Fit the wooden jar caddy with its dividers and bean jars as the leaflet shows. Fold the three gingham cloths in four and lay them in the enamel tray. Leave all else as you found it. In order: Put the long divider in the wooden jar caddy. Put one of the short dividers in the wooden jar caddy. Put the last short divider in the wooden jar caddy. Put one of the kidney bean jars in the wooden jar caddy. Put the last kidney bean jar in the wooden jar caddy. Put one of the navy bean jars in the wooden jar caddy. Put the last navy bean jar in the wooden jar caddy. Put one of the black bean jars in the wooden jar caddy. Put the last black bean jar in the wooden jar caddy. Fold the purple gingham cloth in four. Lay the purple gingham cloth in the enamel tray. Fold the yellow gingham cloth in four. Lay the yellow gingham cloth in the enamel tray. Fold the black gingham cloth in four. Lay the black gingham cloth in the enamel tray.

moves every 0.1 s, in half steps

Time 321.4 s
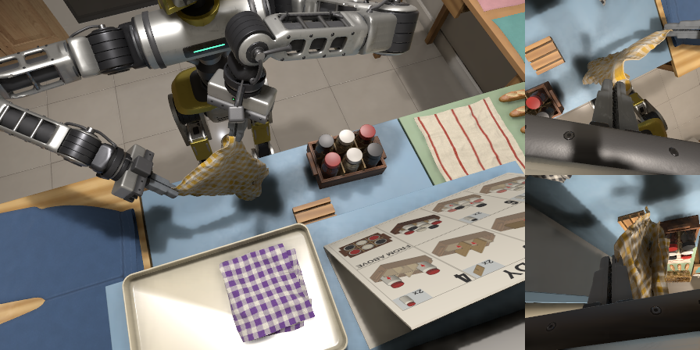C567 R441684316567572481504522597002e340640359 L480651333481596478408490538003e554622371

R481490504495496521500e503496495 L503518507489524494500
R481492504495496521500e506496493 L505518505491524494500
R480492506497496522500e506492493 L505520505491524496500
R481490504495496521500e508486493 L503522505491524496500
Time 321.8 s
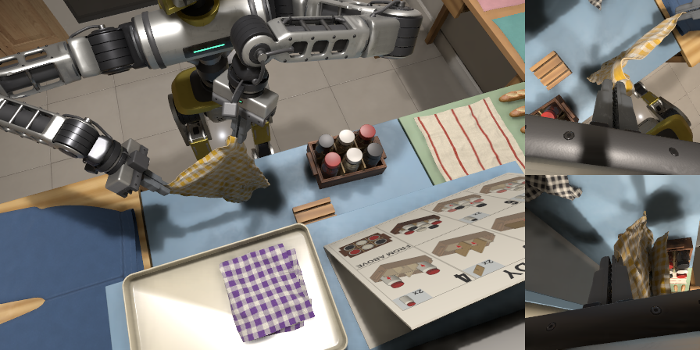C567 R437681317554582481497525597002e341639357 L481655334480594474417498555003e557625372

R483492504495496521500 L503524505491524496500
R483494504498496520500 L503524505491522496500
R483492504498496520500 L501524504491522496500
R482492506495496521500 L501524504491524494500
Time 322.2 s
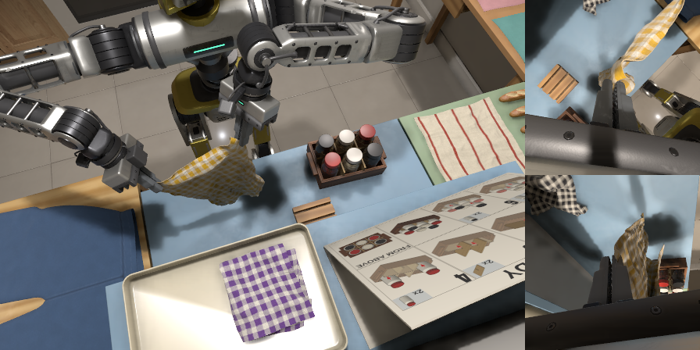C567 R433680318541589480490527596002e343635356 L481661335478593471428505569003e559629373

R482494506495496521500 L501526506491524494500
R484494507497496522500 L499528504489524495500
R485492505497496522500 L499528504489524495500
R485492505497496522500 L499528504491524496500e513512507
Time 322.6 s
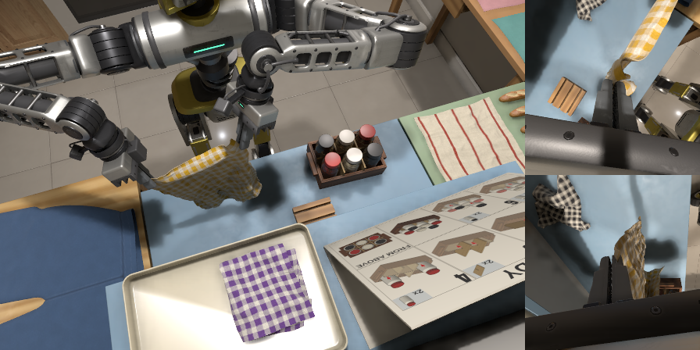C567 R429678319527594478483527595002e346630354 L481667336476592468442513581003e562633373

R486492507496496520500 L499530504491522494500
R486492507496496520500 L499530504491522494500
R487494505498498520500 L497528503491522496500
R491494504498498516500 L498524502493518496500
